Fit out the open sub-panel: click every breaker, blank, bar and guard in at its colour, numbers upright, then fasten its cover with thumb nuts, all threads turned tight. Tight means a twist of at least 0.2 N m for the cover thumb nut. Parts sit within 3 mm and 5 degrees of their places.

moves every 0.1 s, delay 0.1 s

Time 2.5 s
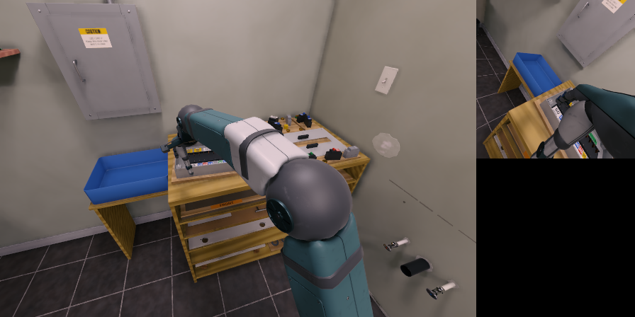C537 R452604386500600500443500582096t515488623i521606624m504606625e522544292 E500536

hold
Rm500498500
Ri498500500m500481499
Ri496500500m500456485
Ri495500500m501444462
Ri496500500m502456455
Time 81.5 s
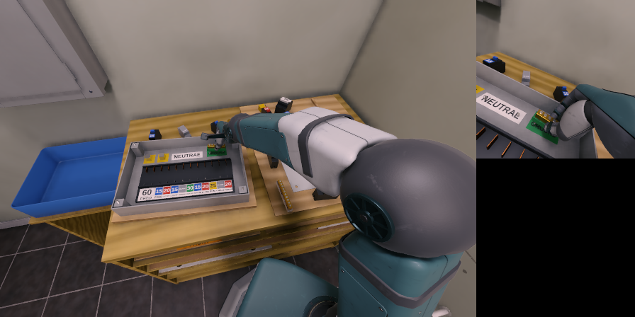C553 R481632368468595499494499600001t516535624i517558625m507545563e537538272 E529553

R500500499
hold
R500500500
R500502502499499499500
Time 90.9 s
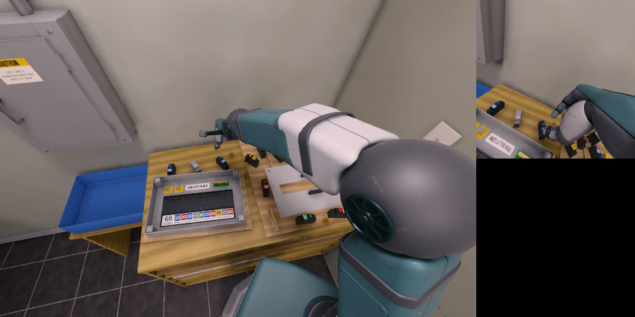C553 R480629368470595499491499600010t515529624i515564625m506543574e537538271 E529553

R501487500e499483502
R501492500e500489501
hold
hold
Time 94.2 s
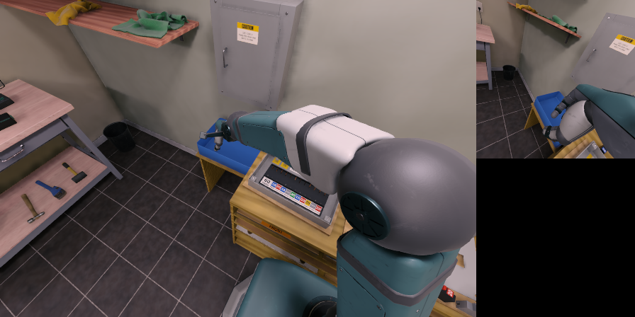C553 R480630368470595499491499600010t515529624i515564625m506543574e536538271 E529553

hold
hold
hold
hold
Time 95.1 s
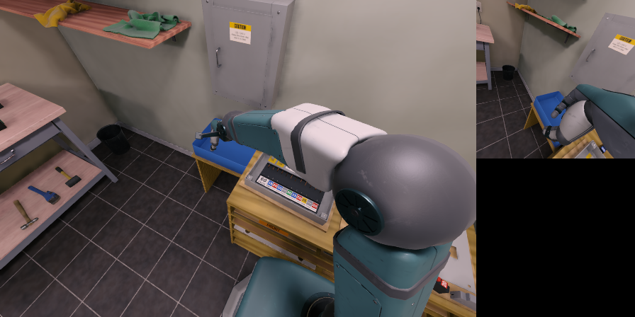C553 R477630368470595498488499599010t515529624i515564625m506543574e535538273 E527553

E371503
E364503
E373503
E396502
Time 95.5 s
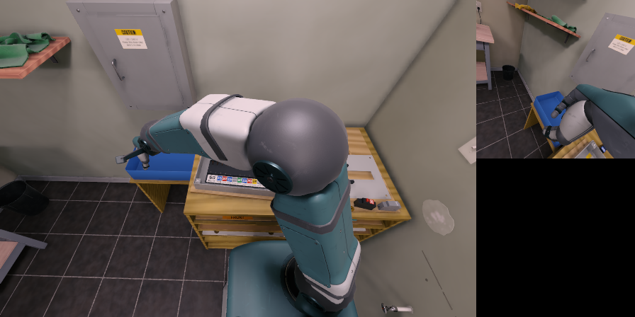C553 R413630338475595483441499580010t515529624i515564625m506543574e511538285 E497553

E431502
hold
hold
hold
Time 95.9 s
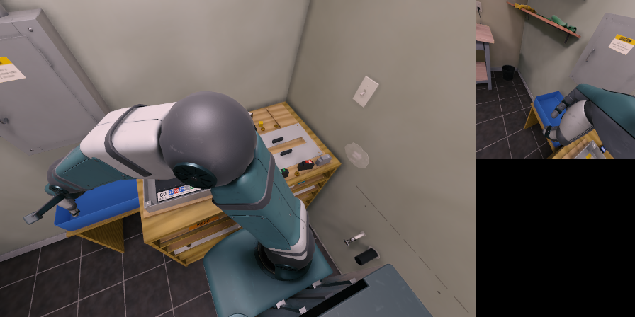C554 R382630302482595476417499555010t515529624i515564625m506543574e493538286 E477554

hold
hold
hold
R506504505500502500500t500497500i500504500
R514508512499504501500t500495500i500506500
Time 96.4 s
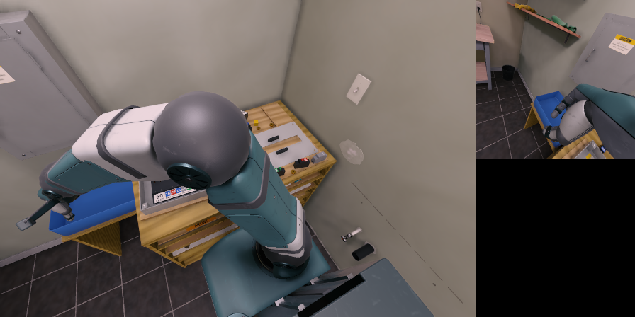C554 R380630298483595475415499553010t515529624i515564625m506543574e491538285 E476554

R526515523498508502500
R536522532498511502500
R544527538497514503500
R547530541497515503500t500499500
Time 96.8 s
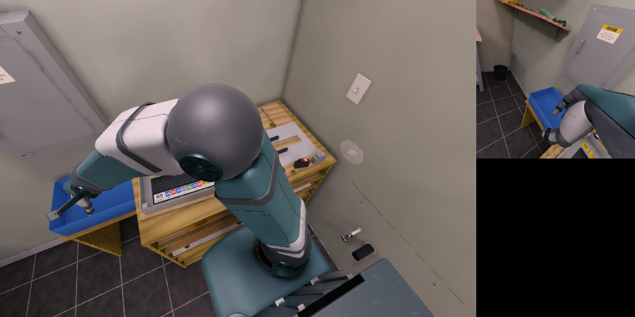C554 R390636307478594475421498561017t515524624i515570625m506543574e495536287 E476554

R549530543497516503500
R549530544498517503500
R549530544498518504500
R551531543498518504500
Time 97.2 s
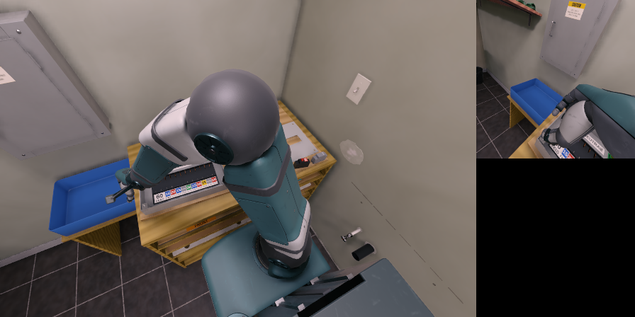C554 R409648324468592477438497578018t515524624i515570625m506543574e499535292 E476554

R553531541498519503500
R554530539498519503500
R554530539499519504500
R553530540499520504500
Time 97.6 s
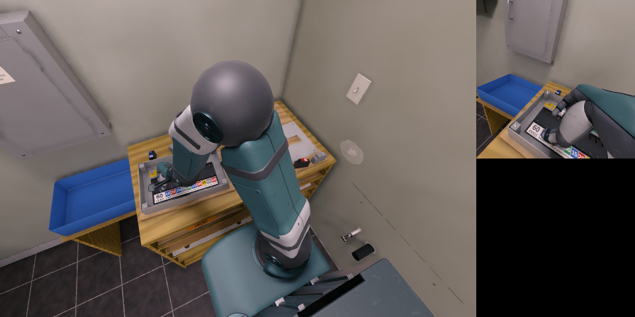C554 R430661340457589484461498592018t515524624i515570625m506543574e498537300 E476554

R552530542499521504500
R551529544499521504500
R553528543500521503500
R556527540500521503500
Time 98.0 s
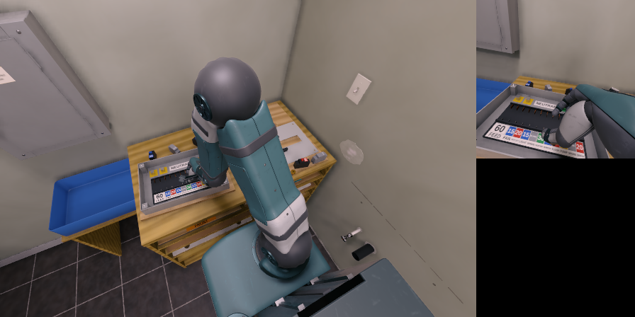C554 R450673357448585496489498599018t515524624i515570625m506543574e496544316 E476554

R559527535500521503500
R561526531501521504500
R564525524501521504500
R567525518501521503500
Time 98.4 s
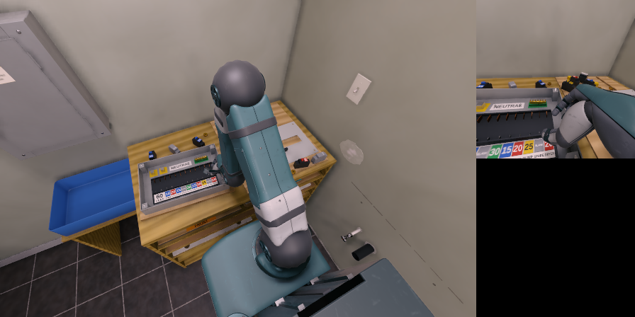C554 R473684371445582512519499598018t515524624i515570625m506543574e501555333 E476554

R569525511501521503500
R568525506501521503500
R563526498501520503500
R556525492501518503500
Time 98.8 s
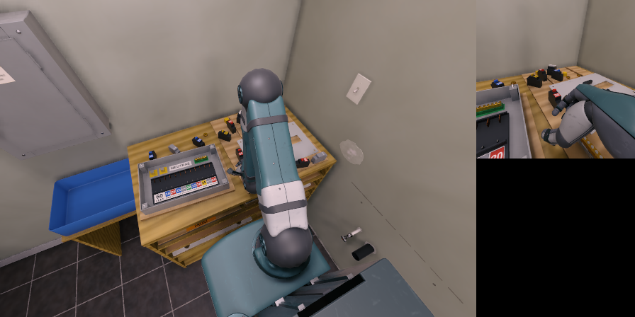C554 R500694377447579529547500588018t515524624i515570625m506543574e514567348 E476554

R540521490501513502500
R523516492501507501500
R511509495501503500500
hold
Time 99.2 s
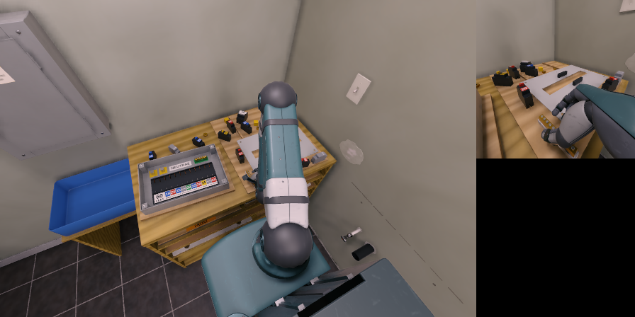C554 R516702374450577540563500577018t515524624i515570625m506543574e526580357 E476554

hold
hold
R501508500
R501515500499500500500
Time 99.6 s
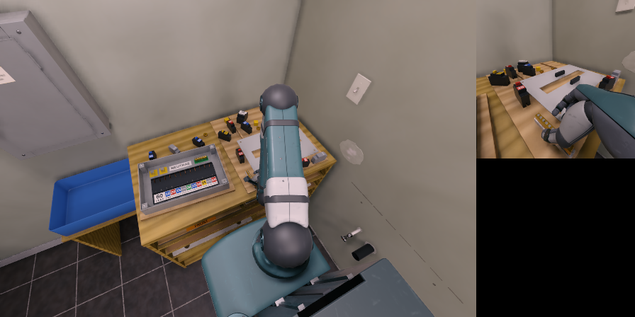C554 R518703373451577541564500577018t515524624i515570625m506543574e527581357 E476554

R501516500
R500514500
R500508499
R500503500
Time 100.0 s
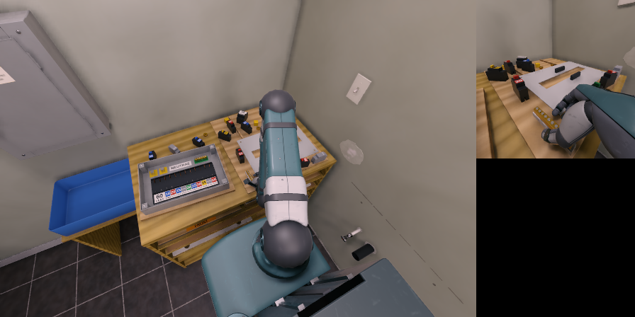C554 R518709373451577540564501577018t515524624i515570625m506543574e527588360 E476554

hold
Rt500505500i500497500
hold
Ri500497500
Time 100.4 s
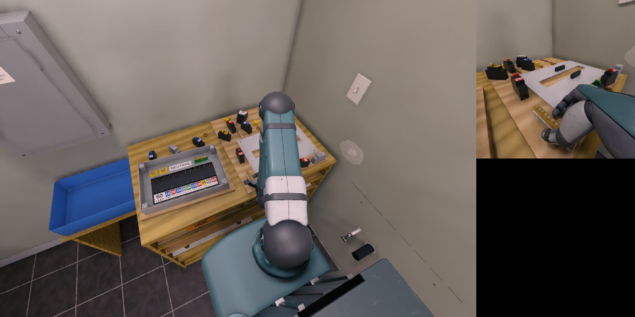C554 R518710373451577541564500577016t515525624i516569625m506543574e527589360 E476554

Rt500504500i500497500
Rt500503500i500497500
Rt500503500i500496500
Rt500503500
Rt500503500i500496500
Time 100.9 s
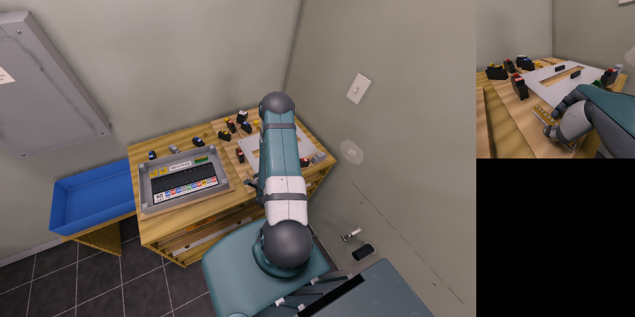C554 R518710373451577540564500577009t515531624i516565625m506543574e527589360 E476554

Rt500504500i500496500
Rt500499500i500496500
Ri500496500
Rt500502499i500499499
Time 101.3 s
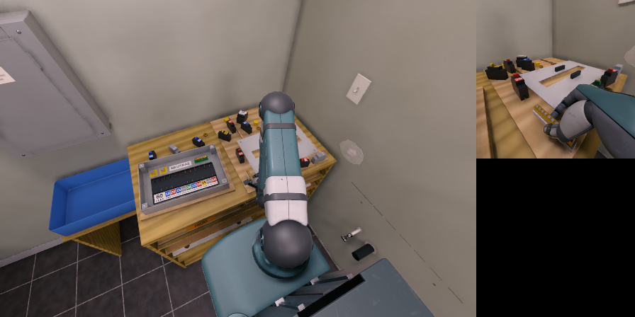C554 R518710373451577540564500577004t516533624i516561625m506543574e527589360 E476554

Rt500507498i500495498m500500498
Rm500500497
hold
Rt500504499m500500497
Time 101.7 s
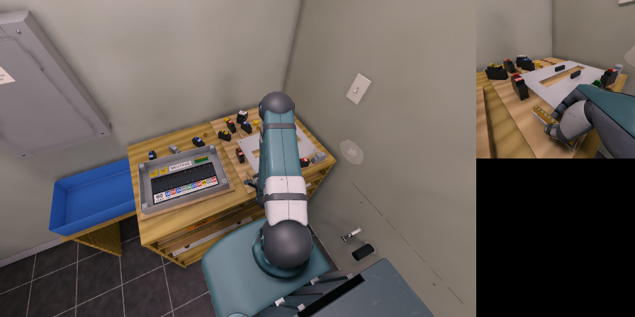C554 R518710373451577540564500577003t515534624i516560625m506543573e527589360 E476554

Ri501496499m500500497
Rt501505499m500500497
Rm500500497
R500500500500499499500m500500497
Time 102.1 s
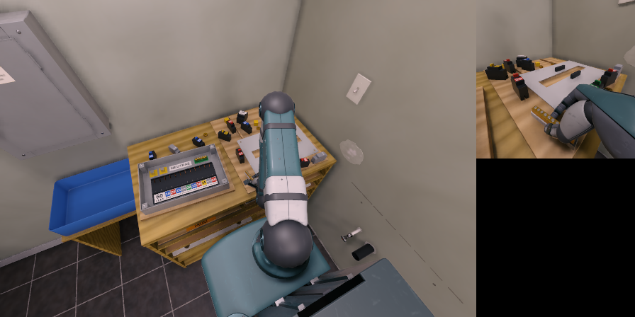C554 R518710373451577540564500577003t515534624i516559625m506544570e527589360 E476554

R500500501498497497500t500504499i500496499m500500497
R499500502495494494500t500503499
R498500502492489488500i500497499
R498499503489483483500
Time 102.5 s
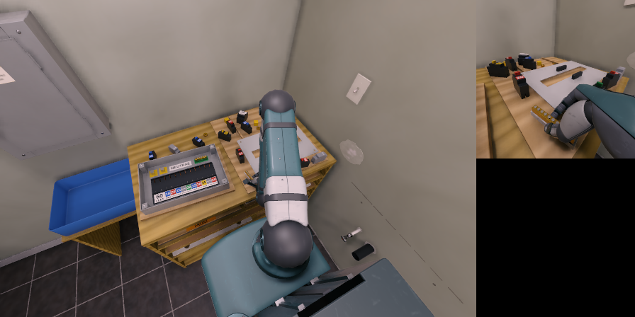C554 R518710373453581536561500579002t515534624i516560625m506544566e527586359 E476554

R498499503488479481500
R497499503490477480500t500504499i501496499m500501500
R497500503492476481500t499505499i500497499m500501499
R496500503494475481500i500496499
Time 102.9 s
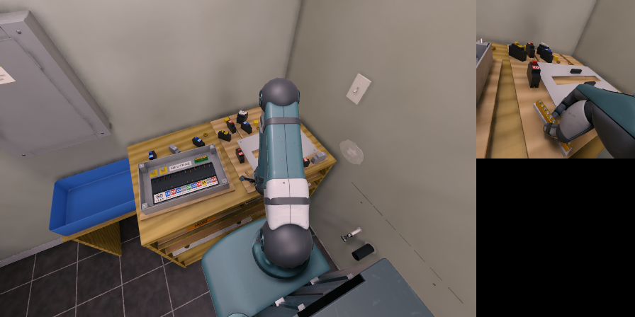C554 R518710374468593515541500591003t517534624i516560625m506544566e526574354 E476554

R496501502496475482500t497506498m500500499
R496501501498476483500m500500499
R497501500499481487500t496506498i501496499
R497502500500487492500t497504499i501497499
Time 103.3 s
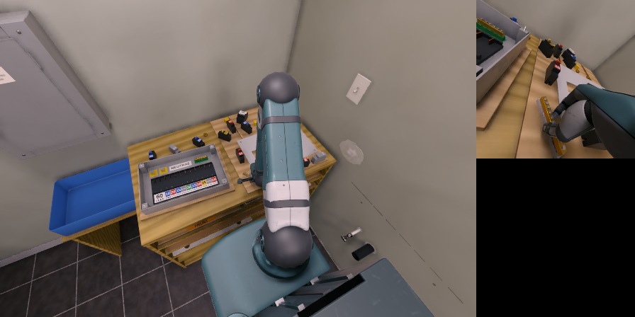C554 R518710374494600500502500600004t518533624i516560625m507545565e523569351 E476554

R498501500500494496500t499501500i500499500
Rt501499500i500501500m500500501
R499501500
R499501500501502501500
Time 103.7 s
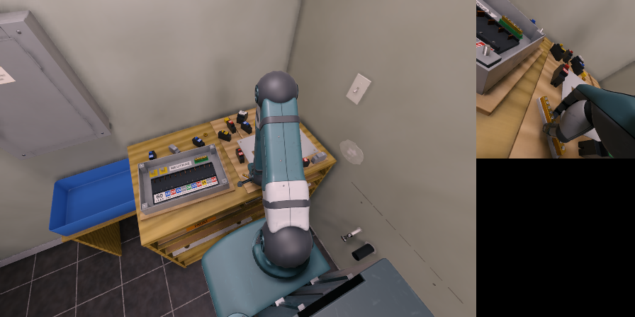C554 R517710374502600500490500600005t518533624i516561625m507545565e522569350 E476554

R501500499505510508500
R502500498509519515500
R503501498511524519500i500499500
R504501498511522519500
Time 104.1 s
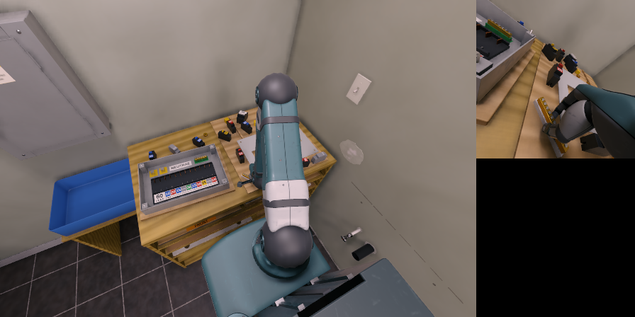C554 R517709374492599507505494600006t519532624i516561625m507545565e523572352 E476554

R503500498507514512500t499500500
R501500499503505505500
hold
hold
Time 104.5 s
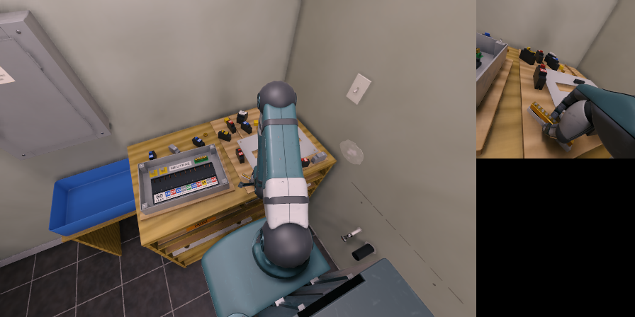C554 R518709374476595520527487595005t518532624i516561625m507545565e525578356 E476554

R501500500499503502500
R501501500498506506500
R501501500497511511500
R501501500497514514500
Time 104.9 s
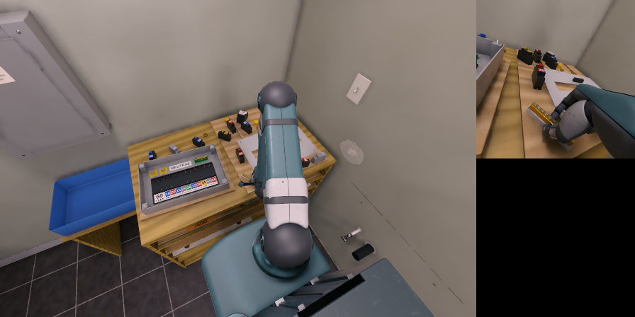C554 R518710374474594520532489594005t518532624i516561625m507545565e525578356 E476554

R501500500497513512500m500500501
R501500500498509508500t497504501i500498501m500499509
R501500500499504504500
Rt497504500i500497500
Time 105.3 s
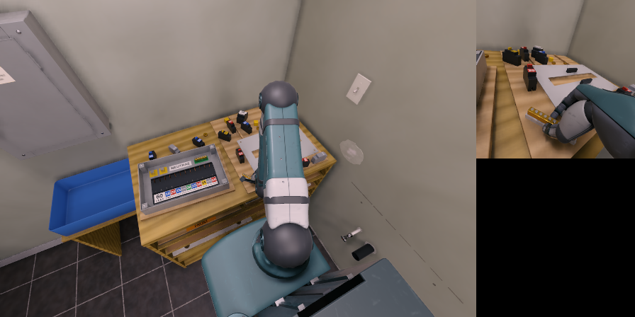C554 R517710374462590522549499587005t518533624i516561625m507544567e526578356 E476554

Rt499499499i500496500
R500500500500500500500t500506498i501495499m499500500
Rt500509498i501493498m500500497
Rt500510498
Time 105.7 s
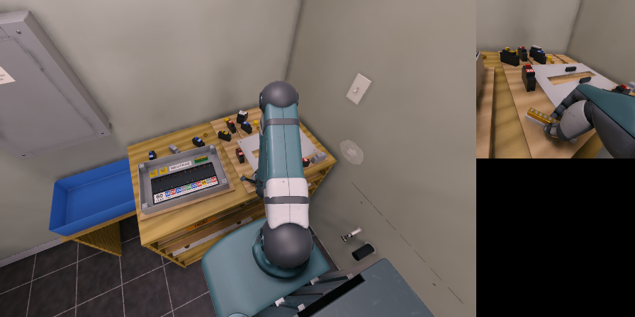C554 R518709374461589522550500587002t516533625i516558626m506544574e526578356 E476554

Rm500500497
Rt501507498m500500497
Rt501505499i501496499m500500497
Rm500500497
hold
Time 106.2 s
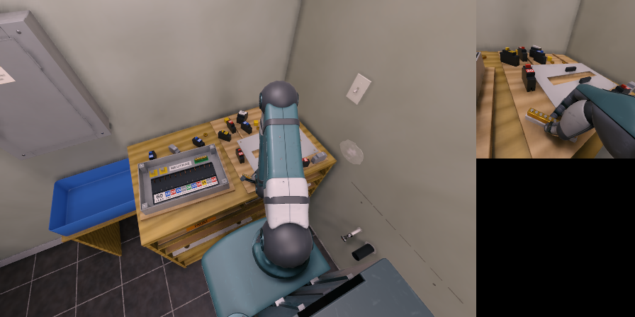C554 R517709374461589522550500587001t516535625i516559626m506544569e526578356 E476554

R500501501498496497500
R499501501496492493500
R498501502494485487500
R497501503493478482500
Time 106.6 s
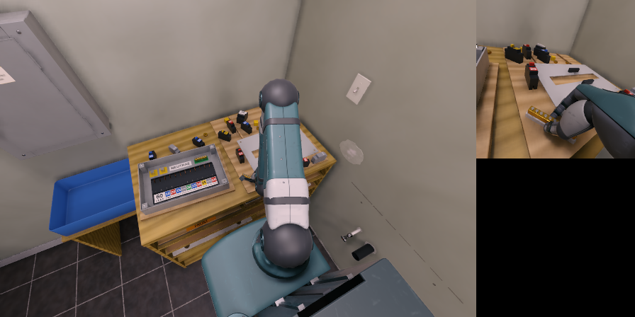C554 R517710374466593516543500590001t517536625i516559626m506544568e526576355 E476554

R497501503494475480500i500495498
R497501502496475481500t498506498i500494498m500500499
R497501501497480486500t497507498i501494498
R498502501498486490500t497506498i501495499
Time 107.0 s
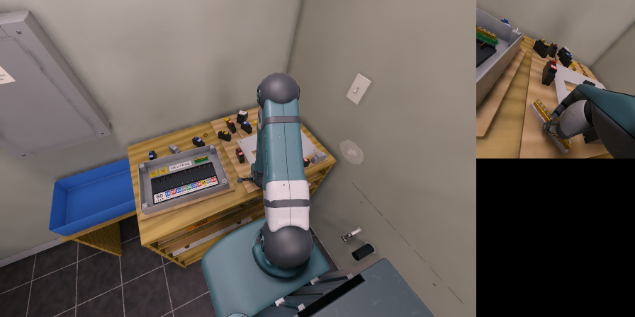C554 R517709374489599502509499600001t519535625i516558625m506544568e524570352 E476554

R499501500499492495500t499502500i500498500
R499501500t499499500i500501500m500500501
Rt499496500i500503500
R500501500501501501500t499495500i500505500
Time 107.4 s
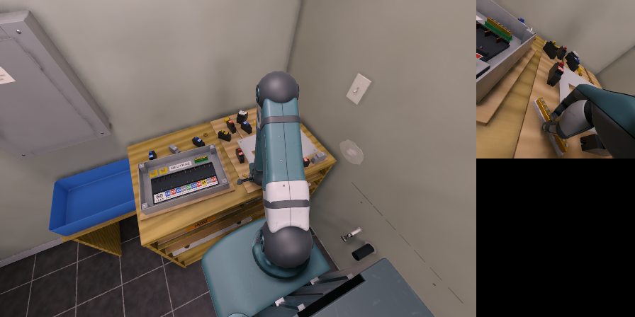C554 R517709374495600500500500600002t520535625i516559626m506544568e523569351 E476554

R500501499505507506500
R501501498509514511500i499503500
R502500497511517514500t498498500i499500500m500500502
R503500497511516514500t497500499
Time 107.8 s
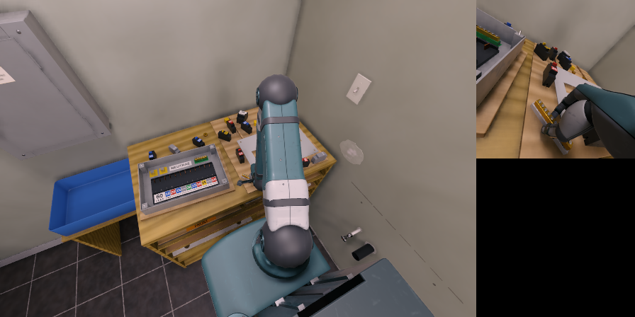C554 R517710374485598510514493599008t519530625i515564626m506544568e524572353 E476554

R502500498508510509500m500500502
Rt498501499m500500502
Rm500500502
Rt499500500m500500502
